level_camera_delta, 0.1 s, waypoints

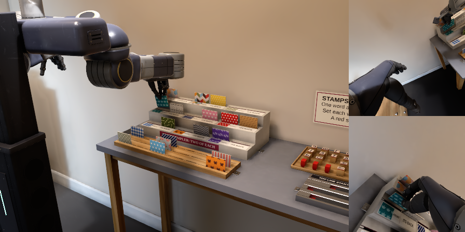R -84 433 1517, 22 97 6, 59 -18 78, 0, tips 15 39 125, 24 54 125, 6 53 126, -10 40 61, -21 40 56. L -538 270 1431, 0 100 0, -48 0 -88, 96, tips 15 12 123, 21 -106 124, 4 -106 125, -13 -107 122, -28 -104 102. Base. Camera 589, -2 33 94, 100 5 0

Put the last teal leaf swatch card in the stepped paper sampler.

R500510498499496500501t500504499i499499500m500498499r500500500l500500500 L501500500500500500500 B500500500
